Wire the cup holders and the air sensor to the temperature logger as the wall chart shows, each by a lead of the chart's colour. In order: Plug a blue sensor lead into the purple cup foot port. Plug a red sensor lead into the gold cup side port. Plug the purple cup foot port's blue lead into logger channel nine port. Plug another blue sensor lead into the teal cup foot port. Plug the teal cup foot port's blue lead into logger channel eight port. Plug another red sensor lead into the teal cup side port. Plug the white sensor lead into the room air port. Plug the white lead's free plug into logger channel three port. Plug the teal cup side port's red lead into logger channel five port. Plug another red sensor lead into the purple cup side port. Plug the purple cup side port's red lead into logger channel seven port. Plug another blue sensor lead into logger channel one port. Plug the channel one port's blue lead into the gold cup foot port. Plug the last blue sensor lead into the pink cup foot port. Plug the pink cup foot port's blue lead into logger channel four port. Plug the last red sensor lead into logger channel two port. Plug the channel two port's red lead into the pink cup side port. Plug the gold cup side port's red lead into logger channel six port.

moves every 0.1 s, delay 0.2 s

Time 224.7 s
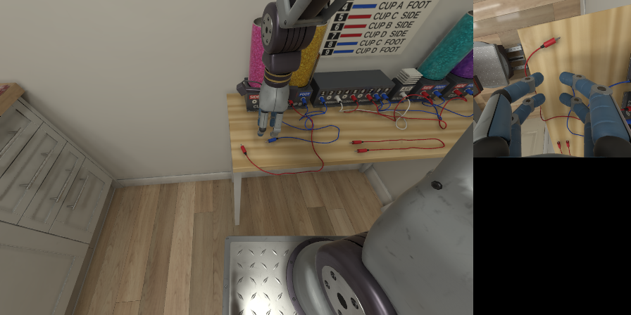C555 R524594345500600500526500597023t519480647i518519646m482519646r482481646e542467279 E500555

R510505515500555500500
R511506513500555500500
R512506511501554500500
R513507510501554500500
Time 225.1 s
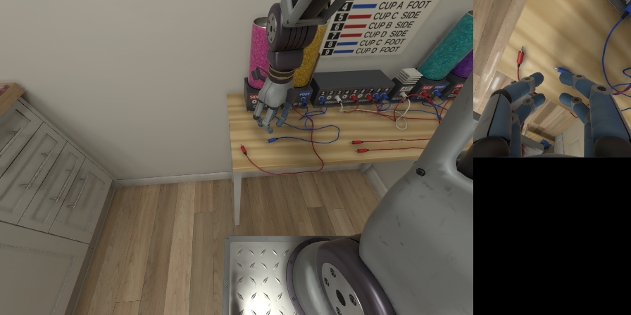C555 R528596351500600500585500552023t519480647i518519646m482519646r482481646e543469284 E500555

R513507508500554500500
R512509507500555501500
R511509504500555500500
R511510502500554500500
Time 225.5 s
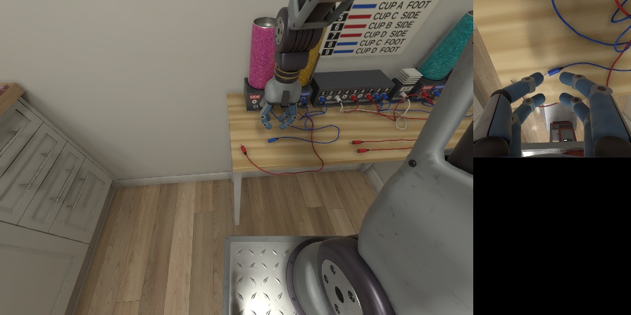C555 R533599355500600500598500479023t519480647i518519646m482519646r482481646e544470289 E500555

R510511501500553500500
R507511500500546500500
R504510499500538500500
R503511499500524500500
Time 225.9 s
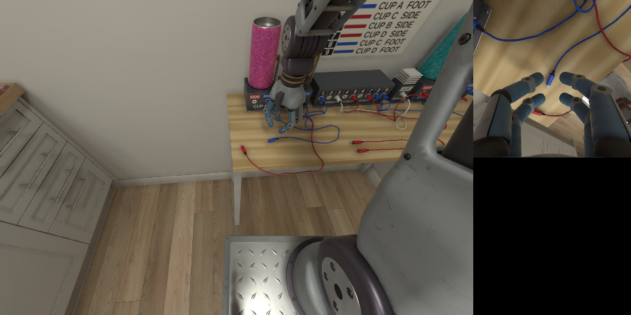C555 R537603356500600500557500418023t519480647i518519646m482519646r482481646e545472292 E500555

R502511499500513500500
R501508500
hold
hold
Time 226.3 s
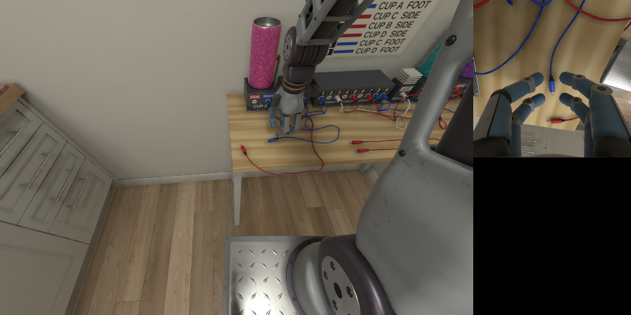C555 R538608356500600500530500405023t519480647i518519646m482519646r482481646e545473295 E500555

hold
hold
hold
R499500501
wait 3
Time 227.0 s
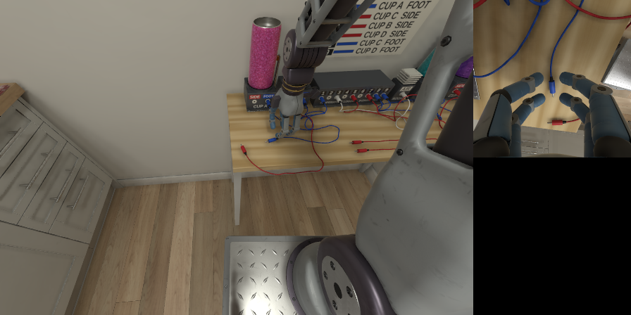C555 R538608356500600500530500405023t519480647i518519646m482519646r482481646e545473295 E500555

R500509500500498500500t500502500i500498500m500498500r500502500
R501519500501496499500t500505498i500493498m500493498r500507498
R501525500500495499500t500501500i500499500m500499500r500500501
R501523500t500502501i500499501m500498501r500502501
R500520500500498500500t500502501i500498501m500497501r500502501
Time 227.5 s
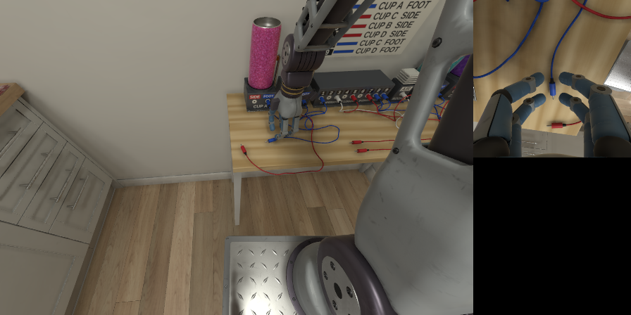C555 R538613356500600500534500406016t519484646i518515646m482515646r482484645e544475299 E500555

R500514499t500504500i500496500r500505500
R500508499t500503499i500496499m500496499r500504499
Rt500509496i500488495m500488495r500513495
Rt500515493i500478489m500478489r500523489
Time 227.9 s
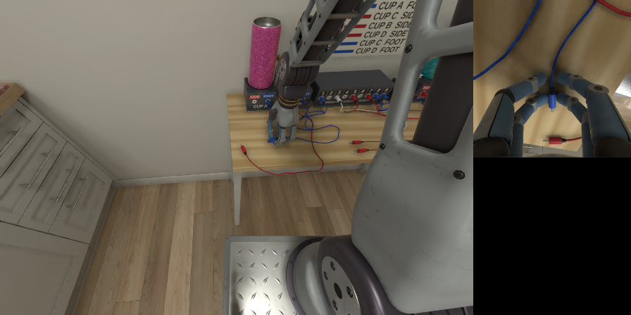C555 R538619356500600500536500407012t519486646i518513646m482513646r482486646e544478304 E500555

R500504500t500517492i500476487m500473486r500527486
Ri500481490r500526487
Ri500481490r500526487
Rt500513493i500481489m500474487
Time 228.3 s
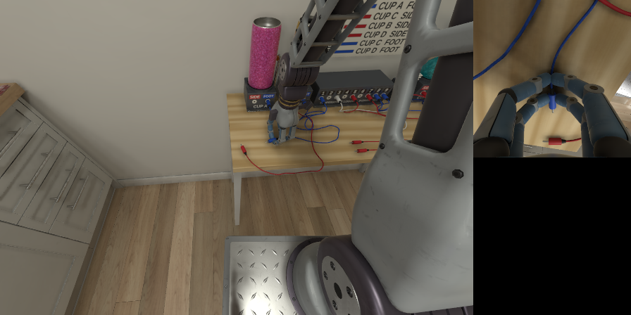C555 R538620356500600500536500407000t519493644i518505643m482511645r482489645e544478304 E500555

R501500500
R502493501i500481489r500527487
R504485502500496500500t500514493
R506481505500486500500m500474486r500527486
R509481507500475500500i500480489m500473486
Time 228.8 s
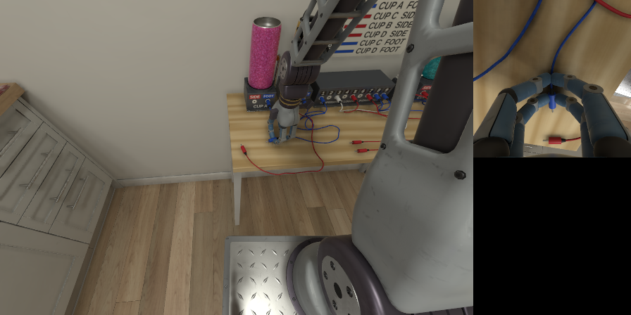C555 R539617356500600500538500407000t519493644i518505643m482511645r482489646e545477302 E500555

R513482511500464499500
R516481514500456499500
R519483515500453500500r500528485
R521484515500452500500t500515492
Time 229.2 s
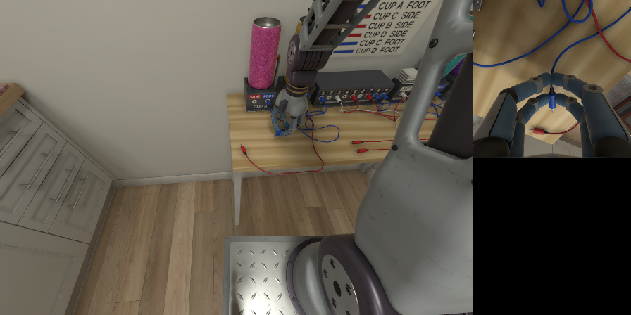C555 R543610360500600500569500428000t519493644i518505643m482511645r482489646e546475299 E500555

R523487514500452500500
R523490514500451499500
R525491513500452499500m500472485
R525492512500452500500t500513493i500480488
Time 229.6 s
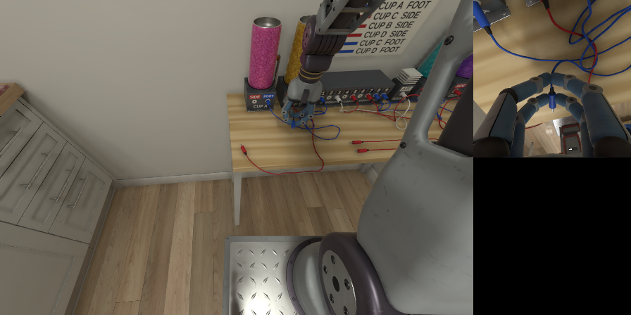C555 R553604366500600500600500495000t519494644i518505644m482511646r482489646e551475298 E500555

R527494511500452500500
R527496511500452500500
R528497510500452499500
R529497509500452499500
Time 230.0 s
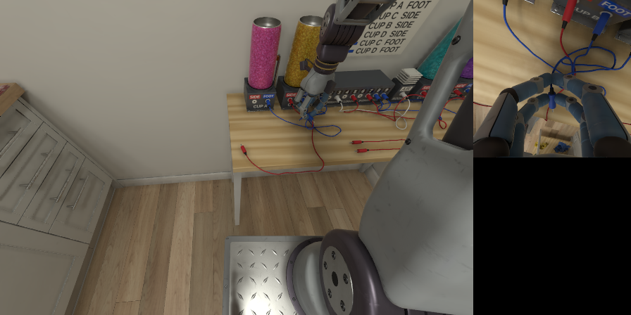C555 R563601371499600500582500558000t519494644i518505644m482511646r482489646e556476300 E500555

R530498508500452499500
R531500508500452500500
R532501508500452500500
R533502507500452500500
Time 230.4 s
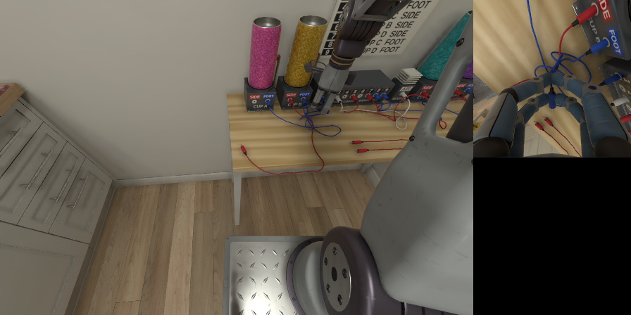C555 R575601375499600500528500596000t519494644i518505644m482511646r482489646e561478303 E500555

R533503507500453499500
R534504508500453499500
R534505508500452499500
R535507509500452499500
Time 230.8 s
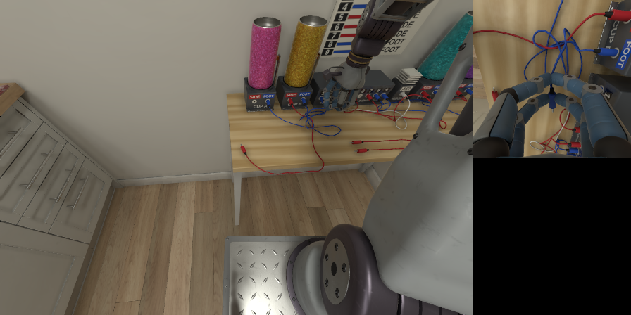C555 R589602378499600500463500593000t519494644i518505644m482511646r482489646e567481306 E500555

R534507510500452499500
R533509511500452500500
R532510512500451500500
R529511513500454499500
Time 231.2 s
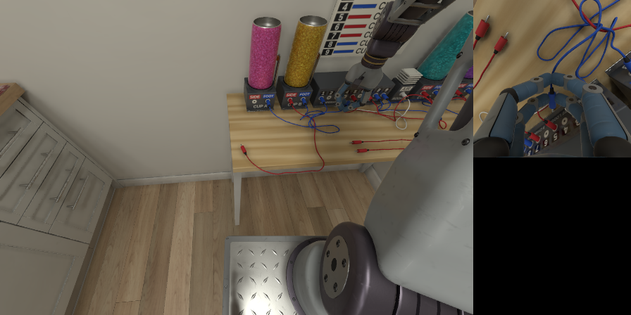C555 R602605382500600500413500550000t519494644i518505644m482511646r482489646e575486311 E500555

R522510512500461499500
R515509512500471499500
R509510512500483500500
R505509511
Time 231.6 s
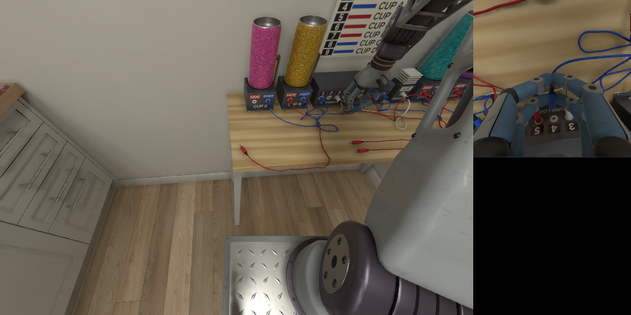C555 R612609387500600499400500497000t519494644i518505644m482511646r482489646e580492316 E500555

R502505507
R501501503501500499500
hold
hold
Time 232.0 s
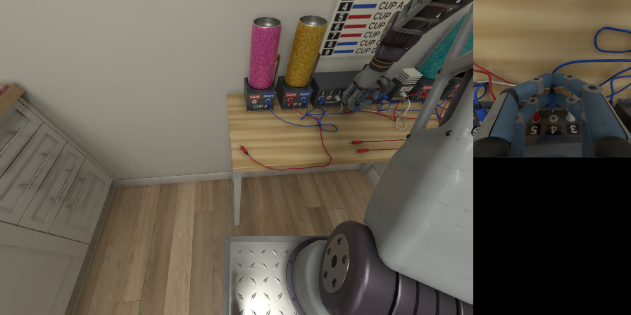C555 R613611390500600500400500491000t519494644i518505644m482511646r482489646e581495319 E500555

hold
hold
R499500502
R498500505
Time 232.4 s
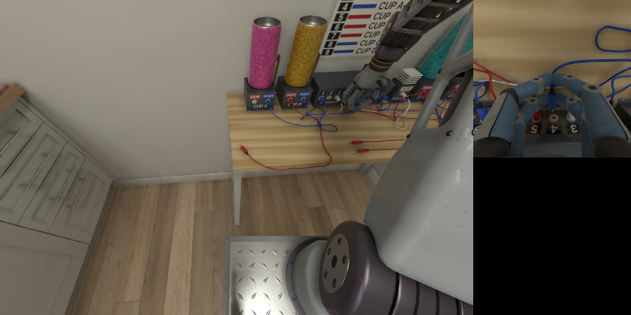C555 R613611390501600500400501491000t519494644i518505644m482511646r482489646e581495319 E500555

R498500507
R498500508
R499500507
R499500506
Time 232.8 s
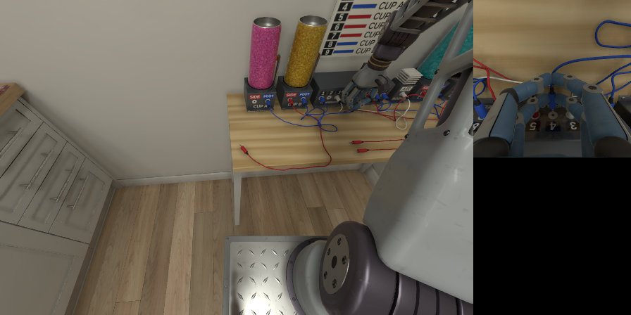C555 R612611393501600500400501491000t519494644i518505644m482511646r482489646e581496320 E500555

R500499506
R499500505
hold
R499500502
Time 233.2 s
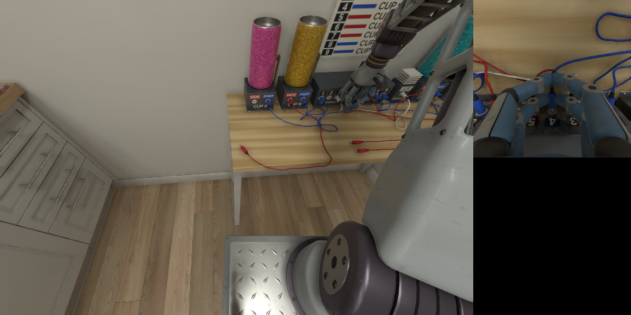C555 R612611395501600500400501491000t519494644i518505644m482510646r482489646e581497321 E500555

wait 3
R500500503t500517490i500474483m500467480r500533480
R500500506t500518490i500473482m500466479r500535479
R499501508
R499501509
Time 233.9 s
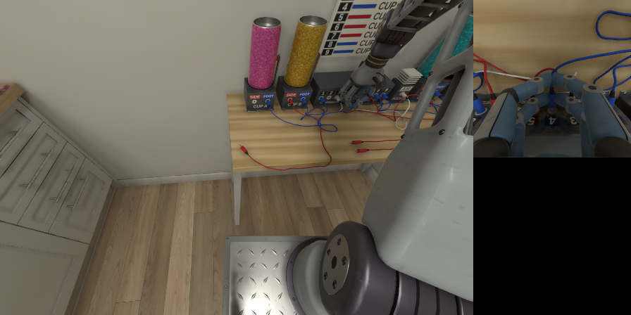C555 R612611396501600500400501491000t519495643i518505644m482510645r482489646e581498322 E500555

R499500510
R499499511
R499499509501500500500
hold
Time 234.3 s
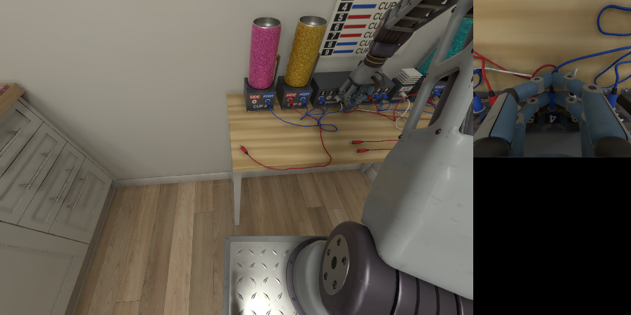C555 R612611398501600499400500491000t519495644i518505644m482510645r482489646e581499324 E500555

R500500502
R500500497
R500500497
Ri500472482
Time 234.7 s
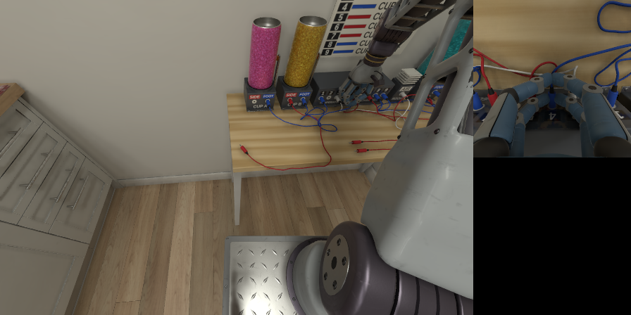C555 R612611398500600500400500491000t519495644i518505644m482510645r482489646e581499323 E500555

hold
Rt500518489
hold
Rt500516491i500475484m500469482r500532481
R500500499t500505497i500489494m500483492r500518491
R500500500t500493502i500505501m500500499r500501499
Rt500489503i500512503m500507501r500495501
R500497497500502500500t500488503i500514503m500507501r500495501
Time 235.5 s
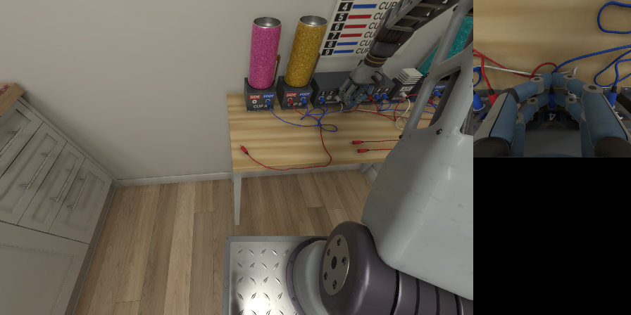C555 R612611398501600500400501491000t519494644i518505644m482510646r482488646e581498323 E500555

R499490494500505500500t500493502i500513503m500507501r500495501
R498485492500513500500i500505500r500497500
R496487491500524501500t500498500i500502500r500497500
R494490489500535501500
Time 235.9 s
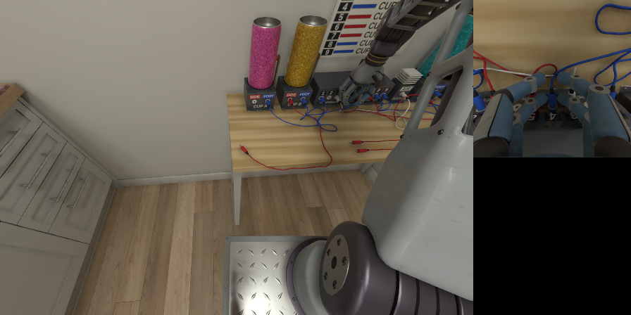C555 R612609396501600500400501496021t519482647i518519647m482518647r482483647e580496320 E500555

R493491487500545501500r500499500
R492492487500550500500
R493494487500553500500
R493495487500553501500
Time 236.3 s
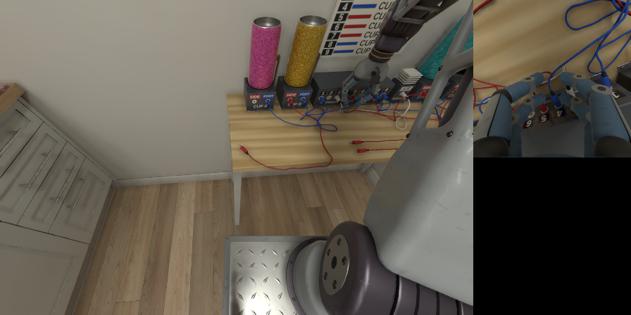C555 R609604391500600500412500547023t519481647i518519647m482519647r482481647e578491316 E500555

R494496487501554501500
R496497487501554500500
R497498487500554500500
R499498487500553501500
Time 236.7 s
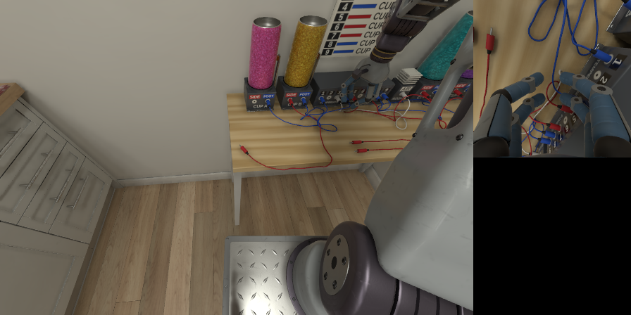C555 R607602386500600501467499594023t519481647i518519647m482519647r482481647e576487312 E500555

R500498487500553501500
R502499486500554501500
R503500486500554500500
R504500485500554500500
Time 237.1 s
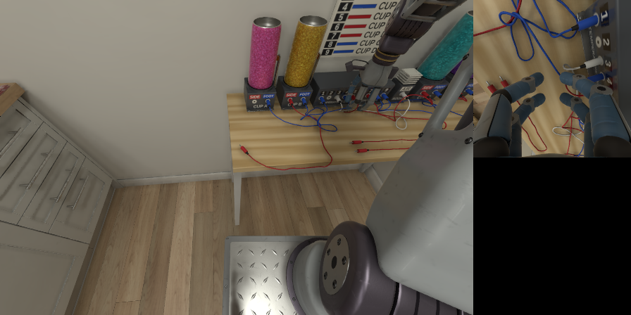C555 R607602381500600501539499592023t519481647i518519647m482519647r482481647e576484308 E500555

R505501483500554500500
R506500482501554501500
R507501482501553500500
R507502480500553500500
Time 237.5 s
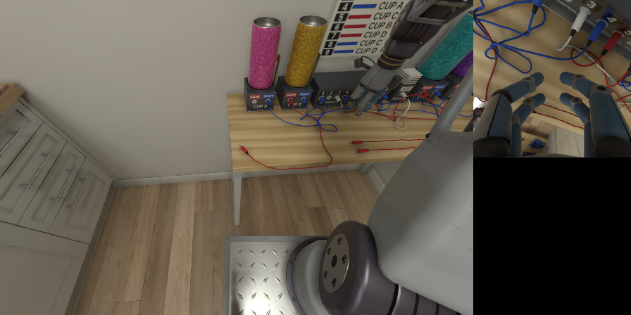C555 R608602374501600500592499540023t519481647i518519647m482519647r482481647e576482304 E500555

R507502479500553500500
R506502478500554501500
R505503478500554501500
R505504478500554500500
